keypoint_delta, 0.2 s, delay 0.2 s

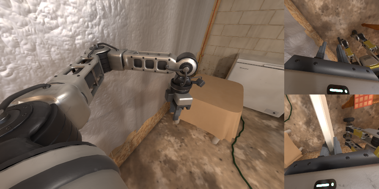R 373 340 -73, -1 100 0, -62 -1 -78, 14. L 132 316 307, 0 100 0, 8 0 -100, 34. Base. Head 46 35. Camera 645, 0 58 81, 100 0 0

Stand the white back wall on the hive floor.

R501500500491499490508499511 L501500500499501501499501501 B440497553
